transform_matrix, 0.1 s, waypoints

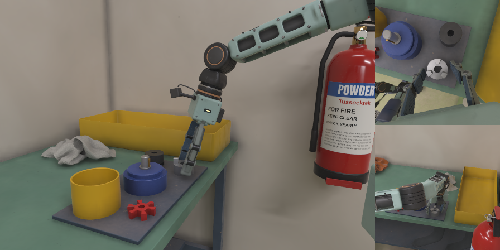R 353 -461 37, 29 7 -95, 24 -97 0, 73. Camera 273 203 284, 11 -97 -21, -99 -12 2
matrix: 0.927 0.237 0.290 0.353 0.227 -0.972 0.068 -0.461 0.297 0.003 -0.955 0.037; gripper: 0.073

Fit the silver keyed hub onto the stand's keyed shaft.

matrix: 0.929 0.226 0.294 0.353 0.214 -0.974 0.070 -0.461 0.302 -0.002 -0.953 0.036; gripper: 0.041
